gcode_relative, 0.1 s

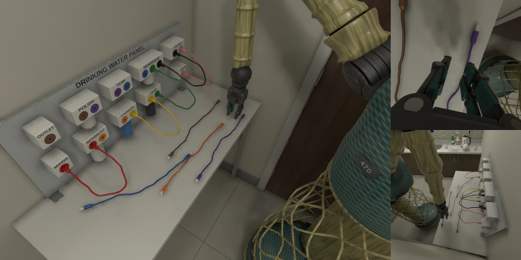R 287 -583 81, -4 -5 -100, -69 73 -1, 30. Base. Camera 683 231 867, -17 -67 -72, -98 20 4

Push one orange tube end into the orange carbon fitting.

G91 G1 X18.3 Y5.5 Z1.6 A0.2 B0.2 C-1.1 S29.6
